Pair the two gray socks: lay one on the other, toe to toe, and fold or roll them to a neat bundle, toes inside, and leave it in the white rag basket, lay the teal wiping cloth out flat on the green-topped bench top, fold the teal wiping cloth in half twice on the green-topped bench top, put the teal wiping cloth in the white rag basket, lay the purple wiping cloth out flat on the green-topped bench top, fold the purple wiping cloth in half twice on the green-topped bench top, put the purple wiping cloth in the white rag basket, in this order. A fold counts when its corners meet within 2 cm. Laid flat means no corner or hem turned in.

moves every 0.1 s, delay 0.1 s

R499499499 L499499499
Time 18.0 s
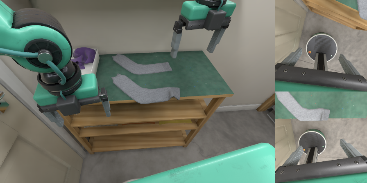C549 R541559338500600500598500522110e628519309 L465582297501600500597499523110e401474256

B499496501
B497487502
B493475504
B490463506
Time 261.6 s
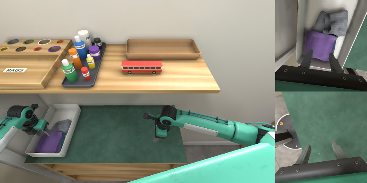C549 R526688331483598501511500599062e621625296 L369685334499600498600501501057e362624242

L539482476490490504535e503503503
L539486478490490504521
L531491484492492503500
L520494489494494502500
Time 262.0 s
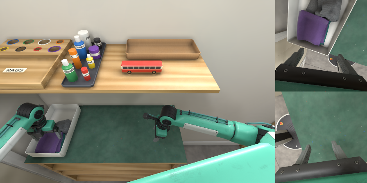C549 R526688332483598501511500599062e621625296 L384678324493599485599509514100e362625241

L510497494
hold
hold
hold
L498502500501501499494
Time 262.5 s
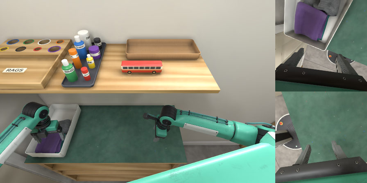C549 R526688331483598501511500599062e621625296 L388677322493598481598511517100e364626243

L494505501502502499468
L489510502504504499500
L485515504505506498465
L482518505506507497500
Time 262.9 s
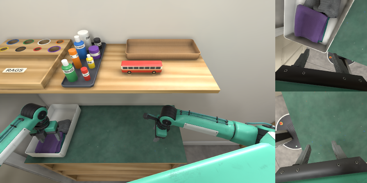C549 R526688331483598501511500599062e621625296 L385680323493599484599509514068e363626241

L481519505507507497468
L481519505507507497500
L482519505506507497486
L485520504505505498500
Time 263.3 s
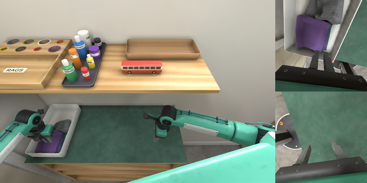C549 R526688331483598501511500599062e621625296 L377688326497600494600503504015e362625237

L489521502504503499500
L494523501502502500500
L497524500501501500500
L498523499
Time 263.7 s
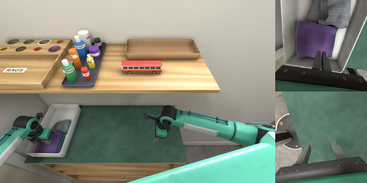C549 R526688332483598501511500599062e621625296 L372698328500600499600500498004e363626236

L497521498
L495515499
L493510499
L492504498
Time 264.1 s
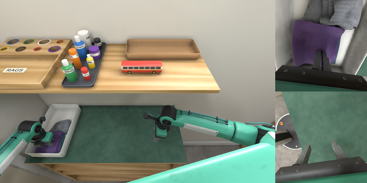C549 R526688331483598501511500599062e621625296 L370708328500600500600500498004e365629237

L492500498
L493499498
L496498499
L499491499
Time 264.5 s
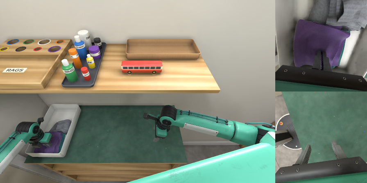C549 R526688331483598501511500599062e621625296 L367709327500600500600500498004e365629237

L500482499
L502469499
R501499499500500500513 L505459498500500500522
L511455495500499500500
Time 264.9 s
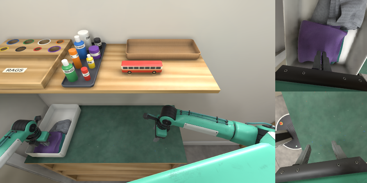C549 R526688331483598501511500599062e621625296 L366702327500600500600500498004e363626235

R501499499500500500517 L519457491499498501540
L529463487497495503538
R500500499500500500516 L536470484495492505540
L539477483494490506539
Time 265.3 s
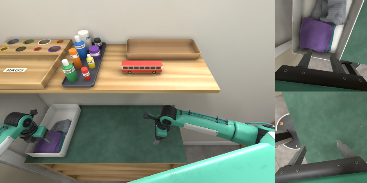C549 R526688332483599501511501599091e621624296 L374683323497600498600503502063e359622232

R501499500500500501503 L539482484494490506527
L531487487495492505500
L520491491496494503500
L510496495
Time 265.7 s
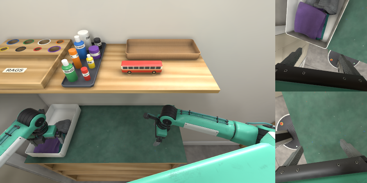C549 R526688332482598501511501599110e621624296 L389675316489599490598513515110e361625235

L503499498499499500500
hold
hold
hold
